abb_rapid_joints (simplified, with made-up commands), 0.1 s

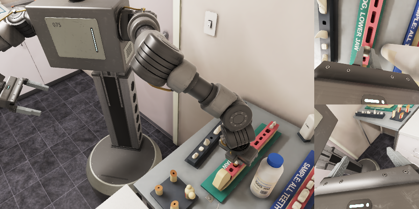R joints 62 41 -50 129 -65 23 -101, 355 -71 252, -31 79 -52, 95 28 -15, 110. L joints 104 16 124 91 35 24 122, 377 649 91, -27 19 -94, 58 81 0, 18. Torso joints 756. Base. Camera 874 498 764, -72 -18 -66, -20 98 -5
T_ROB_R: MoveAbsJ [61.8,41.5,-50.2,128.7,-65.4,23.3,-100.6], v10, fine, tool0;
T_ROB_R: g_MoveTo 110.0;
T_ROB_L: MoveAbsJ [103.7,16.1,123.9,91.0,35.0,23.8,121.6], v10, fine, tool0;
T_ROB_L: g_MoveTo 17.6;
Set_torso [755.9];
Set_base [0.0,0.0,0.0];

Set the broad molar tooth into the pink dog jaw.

T_ROB_L: MoveAbsJ [102.3,16.4,124.9,90.1,34.7,23.0,122.3], v80, fine, tool0;
T_ROB_L: g_MoveTo 0.5;
